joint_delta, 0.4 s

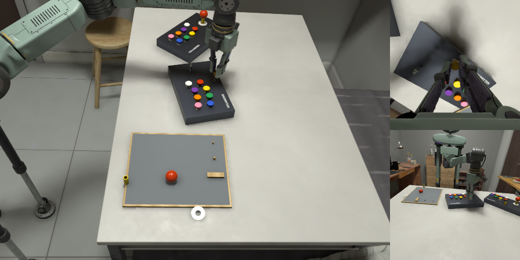R joints -40 108 98 56 71 93 -63, 866 137 86, 0 0 -100, 74 -67 0, 16. Torso joints 574. Camera 649 -707 789, 13 64 -76, 99 -11 7

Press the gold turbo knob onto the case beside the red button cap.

R491491504522504485489491
